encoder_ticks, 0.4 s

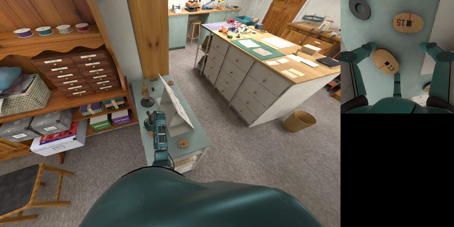R joints 18 19 92 30 -91 108, 522 -106 802, 9 -19 -98, -56 -83 10, 108, tips 0 -62 153, 54 31 152, -54 31 152. Torso joints 653. Base. Head -24 52. Camera 98 -31 1541, 56 -25 -79, -41 -91 0
2250,2261,3095,2390,1013,3274,108,0,-62,153,54,31,152,-54,31,152,653,0,0,2048,1773,2641

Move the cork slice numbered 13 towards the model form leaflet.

2250,2260,3093,2390,1015,3273,93,0,-55,153,45,26,153,-46,26,153,653,0,0,2048,1773,2641
